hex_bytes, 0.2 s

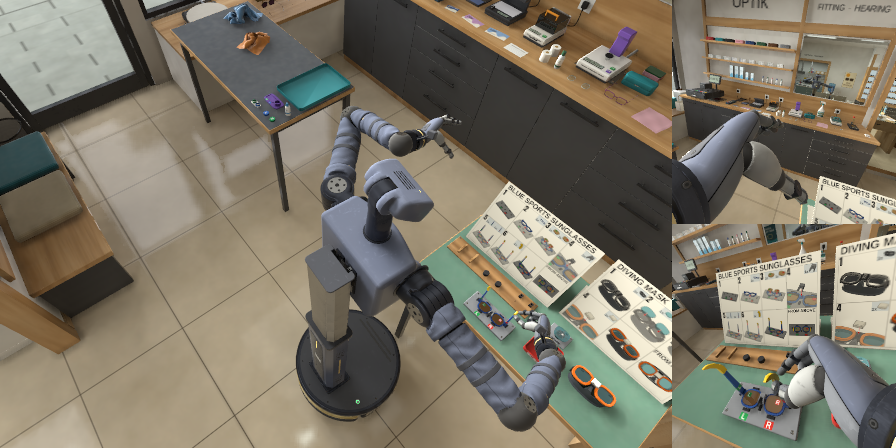R 664 1386 539, -43 66 61, 80 -4 60, 4, tips 17 32 124, 17 58 126, 7 45 63, -11 43 56, -22 42 51. L 397 969 985, 82 57 1, -24 36 -90, 96, tips 15 12 123, 21 -106 124, 4 -106 125, -13 -107 122, -28 -104 102. Base. Camera 2372, 1 83 55, 100 -1 0

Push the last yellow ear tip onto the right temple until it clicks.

8167D978A800800800D737F27868087F68917FC80080D81F7F87FD8287F37FF820800800800800800800000800800800800800800800800800800800800800800800800800800
